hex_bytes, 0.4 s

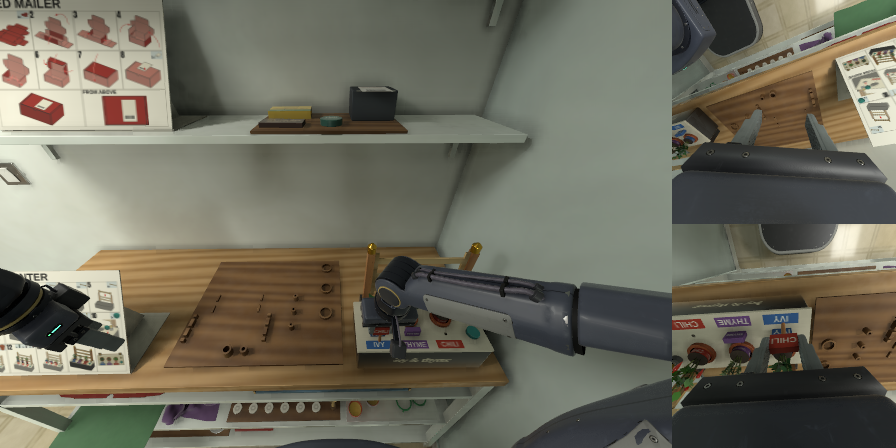R 111 530 297, -1 99 17, -100 0 -4, 39. L -421 398 210, 11 97 23, -91 0 41, 63. Base. Camera 721, 0 59 81, 100 0 0

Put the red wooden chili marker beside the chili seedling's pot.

8172BB859818707840BC08037FB7FD8008008006E5800800800
